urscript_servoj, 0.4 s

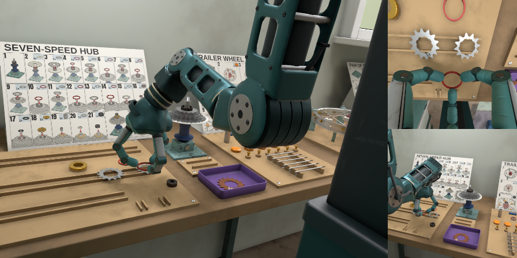R joints 6 -2 103 36 -84 115, 398 30 44, 0 0 -100, -50 -87 0, 35, tips 0 -26 136, 22 13 136, -22 13 136. Torso joints 776. Base. Camera -198 317 367, 79 -53 -32, -52 -84 11
servoj([0.1099, -0.0416, 1.8032, 0.6351, -1.4630, 2.0089])
rq_move(195)
set_thumb([0.000, -0.026, 0.136])
set_index([0.022, 0.013, 0.136])
set_middle([-0.022, 0.013, 0.136])
set_torso([0.776])
set_base([0.000, 0.000, 0.0000])

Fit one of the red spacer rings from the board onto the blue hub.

servoj([0.2331, 0.1145, 1.8653, 0.6528, -1.6714, 2.0874])
rq_move(221)
set_thumb([0.000, -0.022, 0.134])
set_index([0.015, 0.008, 0.132])
set_middle([-0.015, 0.009, 0.132])
